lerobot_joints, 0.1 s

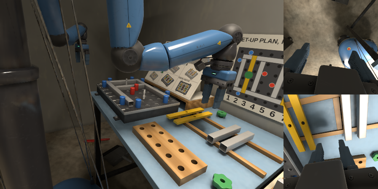R joints 42 -2 112 1 -110 -18, 331 -440 135, 1 1 -100, -41 -91 -1, 37. L joints 35 13 94 0 -107 -35, 433 464 132, 0 0 -100, 0 -100 0, 94. Torso joints 832. Base. Camera -244 -519 331, 78 52 -34, 58 -81 9
{"right_j1.pos": 42.3, "right_j2.pos": -1.8, "right_j3.pos": 112.2, "right_j4.pos": 0.6, "right_j5.pos": -110.3, "right_j6.pos": -17.8, "right_grip.pos": 39, "left_j1.pos": 35.2, "left_j2.pos": 12.9, "left_j3.pos": 93.6, "left_j4.pos": 0.0, "left_j5.pos": -106.5, "left_j6.pos": -35.1, "left_grip.pos": 100, "t1.pos": 831.6, "forward.pos": 0.0, "left.pos": 0.0, "turn_left.pos": 0.0}

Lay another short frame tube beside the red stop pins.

{"right_j1.pos": 48.6, "right_j2.pos": 1.1, "right_j3.pos": 108.4, "right_j4.pos": 0.0, "right_j5.pos": -109.2, "right_j6.pos": -24.3, "right_grip.pos": 39, "left_j1.pos": 35.2, "left_j2.pos": 12.9, "left_j3.pos": 93.6, "left_j4.pos": 0.0, "left_j5.pos": -106.5, "left_j6.pos": -35.2, "left_grip.pos": 100, "t1.pos": 831.6, "forward.pos": 0.0, "left.pos": -0.1, "turn_left.pos": 0.0}
